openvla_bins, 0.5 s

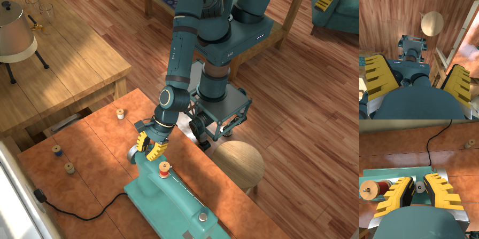R -100 100 903, -44 81 39, -72 -58 38, 18. L 490 -378 953, -5 59 80, -76 50 -42, 87. Camera 1063, 5 -59 -80

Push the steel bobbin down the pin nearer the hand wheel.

128 131 132 128 128 128 37 128 128 128 128 128 128 254
